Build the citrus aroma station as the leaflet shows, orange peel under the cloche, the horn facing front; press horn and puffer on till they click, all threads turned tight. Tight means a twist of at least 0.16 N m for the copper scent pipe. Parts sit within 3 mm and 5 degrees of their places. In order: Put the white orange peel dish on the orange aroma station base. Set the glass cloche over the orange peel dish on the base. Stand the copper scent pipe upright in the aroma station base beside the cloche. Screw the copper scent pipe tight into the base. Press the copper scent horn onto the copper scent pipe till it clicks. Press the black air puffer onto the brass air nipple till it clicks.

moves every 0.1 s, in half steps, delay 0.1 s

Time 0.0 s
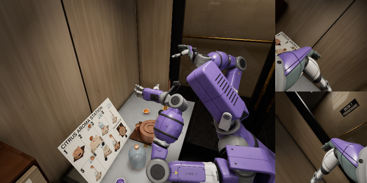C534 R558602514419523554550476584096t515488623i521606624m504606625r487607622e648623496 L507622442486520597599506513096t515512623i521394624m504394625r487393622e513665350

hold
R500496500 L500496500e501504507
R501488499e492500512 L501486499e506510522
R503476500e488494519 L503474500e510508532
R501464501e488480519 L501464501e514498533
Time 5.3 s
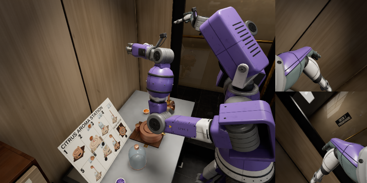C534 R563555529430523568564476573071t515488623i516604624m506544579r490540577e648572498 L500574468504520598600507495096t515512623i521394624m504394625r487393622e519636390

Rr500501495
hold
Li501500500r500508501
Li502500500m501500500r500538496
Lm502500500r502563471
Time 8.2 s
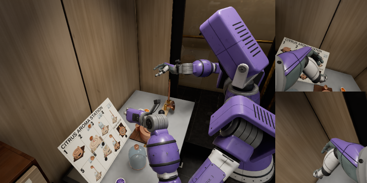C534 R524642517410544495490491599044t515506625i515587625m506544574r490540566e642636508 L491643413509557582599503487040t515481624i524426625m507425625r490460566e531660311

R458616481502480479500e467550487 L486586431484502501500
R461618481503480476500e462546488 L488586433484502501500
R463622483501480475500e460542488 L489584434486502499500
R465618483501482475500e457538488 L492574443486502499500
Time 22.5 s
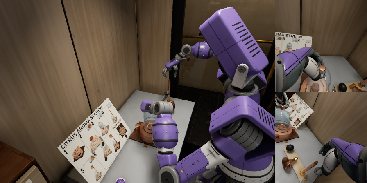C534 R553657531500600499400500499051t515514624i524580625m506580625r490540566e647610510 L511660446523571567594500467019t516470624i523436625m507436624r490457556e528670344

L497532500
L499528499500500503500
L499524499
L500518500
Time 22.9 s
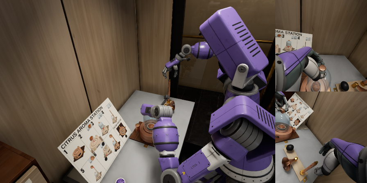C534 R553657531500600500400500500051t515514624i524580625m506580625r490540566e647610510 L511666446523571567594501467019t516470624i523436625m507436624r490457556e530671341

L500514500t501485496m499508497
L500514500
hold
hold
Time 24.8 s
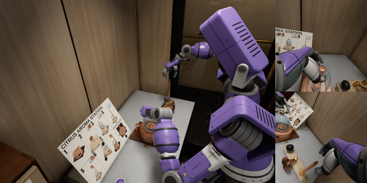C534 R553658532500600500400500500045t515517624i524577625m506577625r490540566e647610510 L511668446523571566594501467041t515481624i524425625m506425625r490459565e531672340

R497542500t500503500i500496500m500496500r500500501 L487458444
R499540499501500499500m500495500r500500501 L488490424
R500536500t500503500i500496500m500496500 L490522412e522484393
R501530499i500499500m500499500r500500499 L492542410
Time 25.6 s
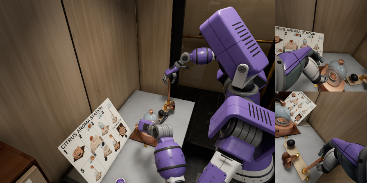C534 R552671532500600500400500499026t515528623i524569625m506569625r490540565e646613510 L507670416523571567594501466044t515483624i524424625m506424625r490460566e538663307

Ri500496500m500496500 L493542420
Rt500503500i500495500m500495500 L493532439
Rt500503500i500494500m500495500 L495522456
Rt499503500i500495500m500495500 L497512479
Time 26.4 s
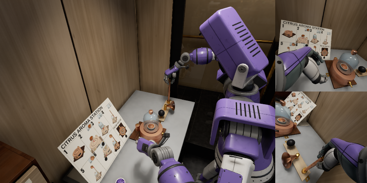C534 R552671532500600501400500499010t515532624i524558626m506558625r490540566e646612510 L505680397524571566594500466044t515483624i524424625m506424625r490460566e547648288

Rt500503499i499497499m500499499
Rt501509497i499496498m500498498r500500498
Rt502516495i499495497m499496497r500500497
Ri499494497m499495497r500500497
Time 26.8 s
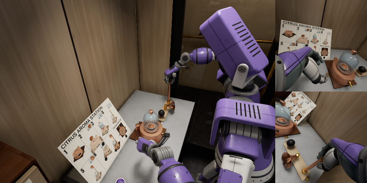C534 R552671532500600501400500499008t515532624i524555626m507556625r490540566e646612510 L505680397524571566594500466044t515483624i524424625m506424625r490460566e547648288

R500500500i498493497m499494497r500500497
R500498500i498492497r500500497
R500484500m500495498r500500497
R500468500r500500497
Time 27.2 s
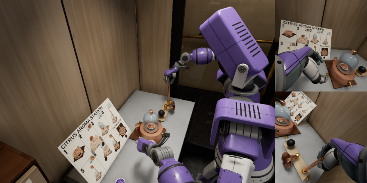C534 R552672532500600501400500499006t515534624i524556625m506555624r490540562e646612510 L505680397524571566594500466044t515483624i524424625m506424625r490460566e547648288

R497458497500498500500
R493454493500496500500r500501497
R479448476500488500500
R464442460500480500500
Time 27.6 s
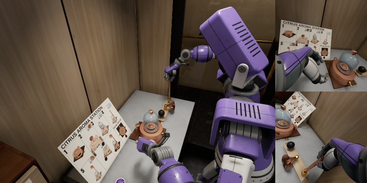C534 R552664531500600501400500497006t515534624i524556625m506555625r490541558e646612510 L505680397524571566594500466044t515483624i524424625m506424625r490460566e547648288

R449444441500472500500r500501499
R440448430500468500500e427548515
R432462422499466499500e416546511
R428476417499466499500
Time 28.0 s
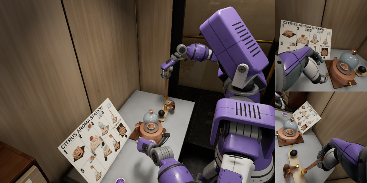C534 R542653520500600501402500479006t515534624i524556625m506555625r490542556e636620513 L505680397524571566594500466044t515483624i524424625m506424625r490460566e547648288

R426492416500468500500
R425498414500468500500
R425500414500468500500
R424498413499466501500
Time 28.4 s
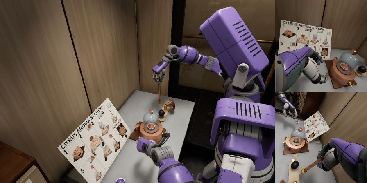C534 R529650505500600501409500459006t515534624i524556625m506555625r490542556e616628513 L505680397524571566594500466044t515483624i524424625m506424625r490460566e547648288

R425500414499468501500
R425500414500468500500
R426500416500468500500
R428498414500468500500
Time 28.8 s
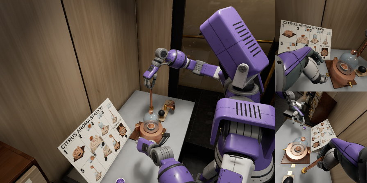C534 R512650485500600500422500437006t515534624i524556625m506555625r490542556e595632508 L505680397524571566594500466044t515483624i524424625m506424625r490460566e547648288

R430500420501470501500
R437504427501472501500
R446508438499476501500e437490460
R455512447499480501500t501512496i497491497r500501499
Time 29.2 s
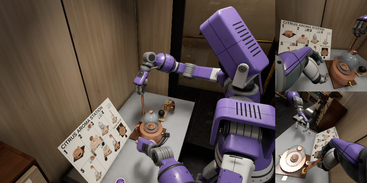C534 R497650468500600501438501421006t515534624i524556625m506555625r490542556e576631498 L505680397524571566594500466044t515483624i524424625m506424625r490460566e547648288

R464514460501486501500
R473514468501488501500
R484508482
hold
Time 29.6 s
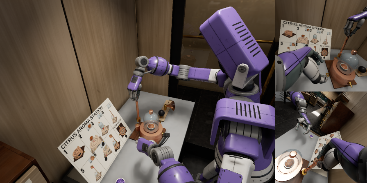C534 R489653458500600501448500414006t515534623i523556626m506555625r490543555e567630491 L505680397524571566594500466044t515483624i524424625m506424625r490460566e547648288

R500498500
hold
R500500500
R500504500496500501500
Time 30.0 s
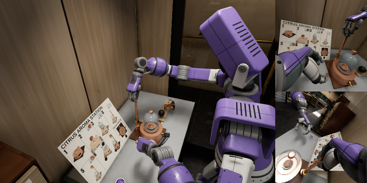C534 R489653458499600501449500414006t515534624i523556626m506555625r490543555e566630490 L505680397524571566594500466044t515483624i524424625m506424625r490460566e547648288

R500506500494498503500
R501510501496498504500
R500510503
R500512500
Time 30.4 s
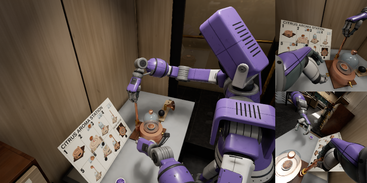C534 R489655457498600498450497413006t515534624i523556626m506555625r490543555e567632491 L505680397524571566594500466044t515483624i524424625m506424625r490460566e547648288

R499512499
R500514500
R500518500
R501518501
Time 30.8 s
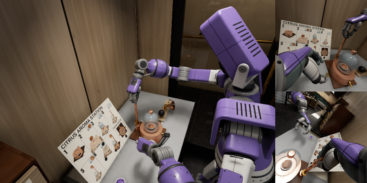C534 R488656457497600497450496413006t514534623i523556626m506555624r490543555e567633491 L505680397524571566594500466044t515483624i524424625m506424625r490460566e547648288

R501516501500500497500
hold
Rm500496499
Rt502515495i498490496m500495498
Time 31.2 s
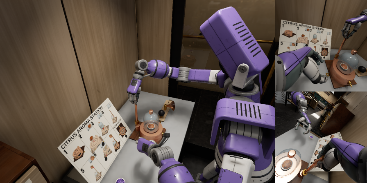C534 R489657457497600497450496414006t514534623i523555626m506555624r490543555e568633491 L505680397524571566594500466044t515483624i524424625m506424625r490460566e547648288

R500506500504500496500t502519494i498488495m500494497
R500504500506508495500m500493497
R500502500506542495500t502519493
R503504500503580497500i497488495
R503504500500602500500
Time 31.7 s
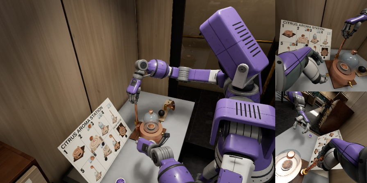C534 R488657458500600500440500420005t514535624i524555625m506555625r490543555e568633491 L505680397524571566594500466044t515483624i524424625m506424625r490460566e547648288

R503504500500606500500
R501504499500608500500
R500504497500608500500
R499504499500606500500t505519493
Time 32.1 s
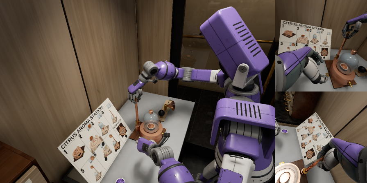C534 R489657458500600501402500481005t513535623i524554625m506555625r490543555e574636495 L505680397524571566594500466044t515483624i524424625m506424625r490460566e547648288

R500504500501608501500
R500504500501608501500
R499504499500606500500
R499504496500598500500e443472446
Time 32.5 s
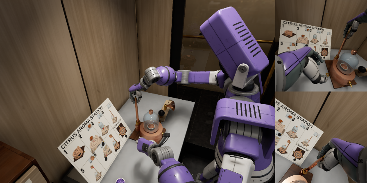C534 R489657458499600500416500554005t513535623i524554625m506555625r490543555e566637487 L505680397524571566594500466044t515483624i524424625m506424625r490460566e547648288

R500504494501592499500e448414469
R500504500501592499500e452372476
R501504504501598499500e453370457
R501504504501604499500e455394433
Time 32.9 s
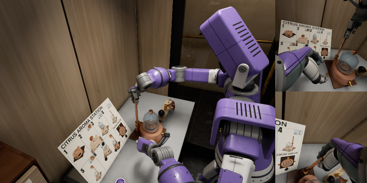C534 R489657457499600500468500595005t513535623i524554625m506555625r490543555e555622479 L505680397524571566594500466044t515483624i524424625m506424625r490460566e547648288

R500502503500606500500t506519493e459422416
R499502501500604500500e465448408
R500504500500596500500e468470405
R501504499500580500500t505515495i497491496m500494497e475490410
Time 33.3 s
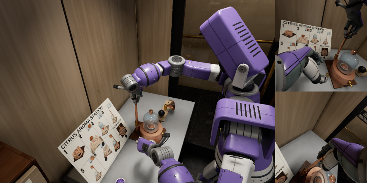C534 R489657458500600501541499591005t513535623i524554625m506555625r490543555e547604463 L505680397524571566594500466044t515483624i524424625m506424625r490460566e547648288

R499504499499548501500t502505499i499497499m500498499
R497504497499510501500t500499500i500501500m500501500
R500506500499466499500t499499500
R500504500499430499500t500498500i500501500m500502500
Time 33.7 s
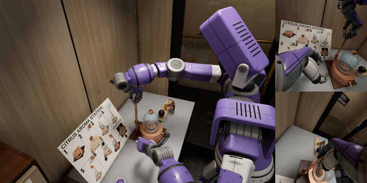C534 R489657458499600501571500570007t514534624i524556625m506556625r490543555e544603451 L505680397524571566594500466044t515483624i524424625m506424625r490460566e547648288

R500502500500410500500t500498500i500502500m500503500
R501500499500402500500t500496500i500506500m500507500r500499502
R501500499499396499500t501496500i500507500r500499505
R501500499499394499500t501498500r500497506e548480583
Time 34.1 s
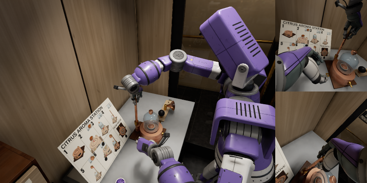C534 R489658458500600501520499598014t513530624i524559625m506560625r490543556e549595466 L505680397524571566594500466044t515483624i524424625m506424625r490460566e547648288

R500500500500392500500t501501500r500498506
R500500500500394500500i499501500r500499505
R500500500500394500500r500500504e563494575
R500500500499394499500
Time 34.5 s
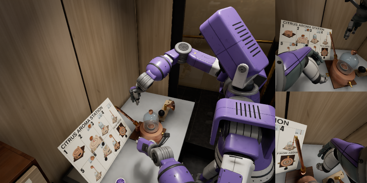C534 R489658458500600501446499584020t514529624i524564626m506564625r490540563e560592482 L505680397524571566594500466044t515483624i524424625m506424625r490460566e547648288

R500500500499392499500e566510567
R500502500497394500500
R501502501497398500500
R500502503497408500500e532522530
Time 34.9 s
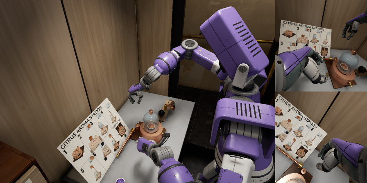C534 R489658457500600501403500523019t515530624i523564625m506564625r490540566e572593496 L505680397524571566594500466044t515483624i524424625m506424625r490460566e547648288

R497500503499416501500t500501501i500497500m500499501
R496500501499418501500t500504501i500495500m500496501
R497502500499420499500i500495500m500495500e491560505
R499502501499414499500t500506500i500494500m500494500e476580495
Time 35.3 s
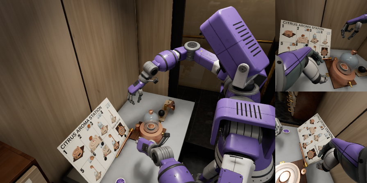C534 R489658457499600501408500461016t515531625i523562626m506562626r490540566e577599500 L505680397524571566594500466044t515483624i524424625m506424625r490460566e547648288

R500502503500402497500t500506500i500494500m500494500
R500500500500412500500t500506500i500494500m500494500
R500500497499446501500t500506500i500494500m500494500
R500502497500482500500t500503499i500498499m500498499
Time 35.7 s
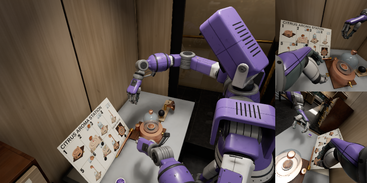C534 R489658458500600500449500414002t515538625i524555626m506555626r490540566e570612497 L505680397524571566594500466044t515483624i524424625m506424625r490460566e547648288

Rt501509497i499494498m500495498r500500499
Rt502516494i498492497m499492496r500500497
R499500501500516500500t502519492i498490496m499490495
R499500501500554500500t501509497i499495498m500496498r500500497
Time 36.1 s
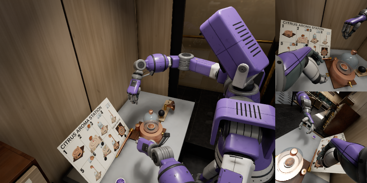C534 R489658457500600500456500410000t515543624i523551625m506551625r490540565e568613495 L505680397524571566594500466044t515483624i524424625m506424625r490460566e547648288

R501500501501584501500t501502500i500499500m500499500r500500497
R503500500501592501500i499499500
R501500499499588501500t500503499m500499500r500501498e526452514
R499500499499588501500e511460503
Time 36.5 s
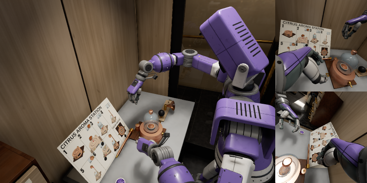C534 R489658458500600501419501442000t515542624i524551626m506551625r490540561e576608501 L505680397524571566594500466044t515483624i524424625m506424625r490460566e547648288

R499500499499588501500m500498499r500501500
R499500499499592501500r500500501
R500498500500600500500
R500498500500606500500
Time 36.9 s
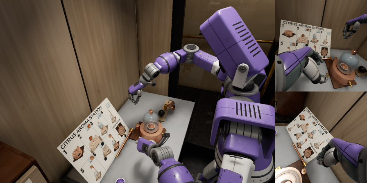C534 R489658457500600500400500492000t515542624i524551626m506551625r490541560e576602500 L505680397524571566594500466044t515483624i524424625m506424625r490460566e547648288

R499500499500606500500t500504499
R499500499500608500500e432490434
R500502500501610499500
R500500500501610499500
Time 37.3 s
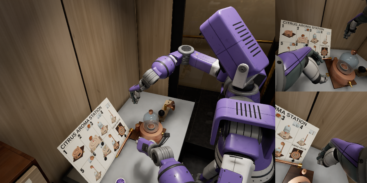C534 R489658458499600499428500569000t515542624i524551626m506551625r490541561e564600490 L505680397524571566594500466044t515483624i524424625m506424625r490460566e547648288

R501502499501608499500e437514419
R503502497500610497500e442500409
R503502497500610497500e451490404
R500498497500608500500e457498404
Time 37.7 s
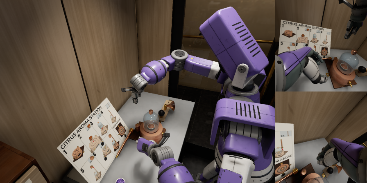C534 R489658458499600500497500600000t515542624i524551626m506551625r490541561e552601474 L505680397524571566594500466044t515483624i524424625m506424625r490460566e547648288

R500500497500602500500r500500501
R501502499500588497500e469524412
R501500499500560500500t500501499i500500499m500501499r500500501
R499498499501520501500t500494500i501507500m500507500r500499503
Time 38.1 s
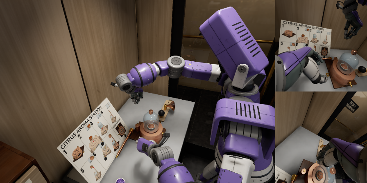C534 R489658458500600500564500577000t515542624i524551626m506551625r490541561e544603455 L505680397524571566594500466044t515483624i524424625m506424625r490460566e547648288

R501500501500474500500t500488500i501511500m500512500r500499504
R500502503500436500500t500488500i500512500m500512500e520476558
R500498503500414500500t500492500m500507500r500500502
R500498500500400500500e537456577
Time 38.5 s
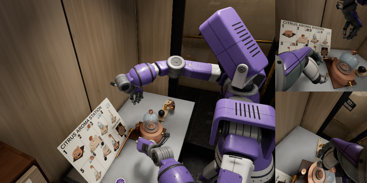C534 R489658458500600500556500583013t515533624i524561625m506562625r490540565e545601458 L505680397524571566594500466044t515483624i524424625m506424625r490460566e547648288

R500502500500392500500
R500500500500388500500
R501498499499386499500
R501500499499386499500
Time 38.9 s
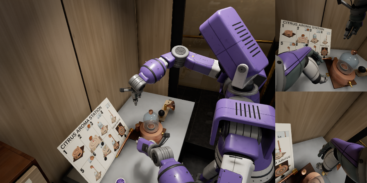C534 R488658458499600501484499599020t515530624i524564625m506564625r490540566e554593474 L505680397524571566594500466044t515483624i524424625m506424625r490460566e547648288

R500500500500388500500
R500500500500390500500e567502574
R501502501499390499500
R501500501499396499500
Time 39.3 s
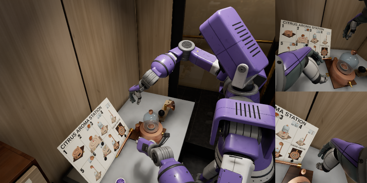C534 R489658457500600501417499555020t515529624i524564625m506564625r490540566e567592490 L505680397524571566594500466044t515483624i524424625m506424625r490460566e547648288

R500500500497400500500e548520541 L500500500
R499500501497408500500
R497500503499416501500
R499506501499420499500t500503500i500497500m500497500
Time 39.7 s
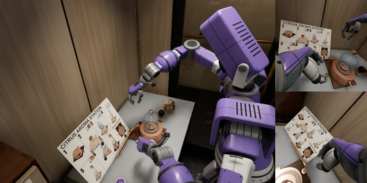C534 R489657457500600501401500487020t515529624i524564625m506564625r490540566e576595499 L505679397524571566594500466044t515483624i524424625m506424625r490460566e547648288

R497500500499416499500t500505500i500496500m500496500e490570507
R497500500499414499500i500495500m500496500e476588495
R500504503499408499500t500504500i500495500m500495500
R501500501500396500500t500504500i500495500m500496500
